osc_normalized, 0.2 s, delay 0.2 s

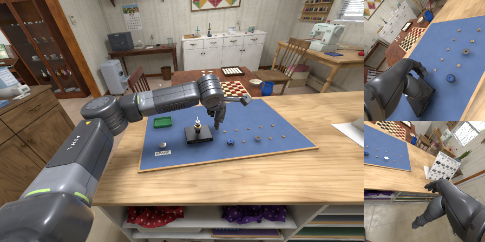R 428 -264 300, 0 0 -100, 100 0 0, 96, tips 15 -12 123, 21 106 124, 4 106 125, -13 107 122, -28 104 102. L 631 196 113, 0 0 -100, -99 -13 0, 31, tips 15 -24 124, 24 -71 125, 6 -69 125, -10 -40 65, -21 -39 59. Base. Head 31 29. Camera 160 53 492, 66 46 -60, 52 -85 -8

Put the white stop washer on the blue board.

[0.000, 0.000, 0.000, 0.000, 0.000, 0.000, -1.00, 0.000, 0.000, 0.000, 0.000, 0.000, 0.000, 0.000, 0.000, 0.000, 0.000, 0.000, 0.000, 0.000, 0.000, 0.000, -0.016, 0.194, 0.033, 0.000, 0.000, 0.000, 0.40, 0.000, -0.010, 0.000, 0.000, 0.000, 0.000, 0.000, 0.006, 0.000, 0.000, 0.000, 0.000, -0.003, 0.000, 0.007, 0.000, 0.000, 0.000, 0.000, 0.000]
